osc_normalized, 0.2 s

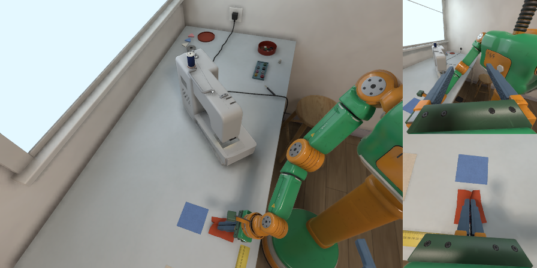R 459 -147 17, 44 -38 -81, -67 -74 -1, 2. L 281 66 423, -44 -89 -9, -89 42 20, 80. Camera 558 3 810, -19 -55 -81, -92 40 -5

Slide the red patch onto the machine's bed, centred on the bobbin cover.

[-0.047, -0.018, 0.237, -0.002, -0.011, 0.068, 0.93, 0.012, -0.001, -0.003, 0.000, 0.000, 0.000, -1.00]
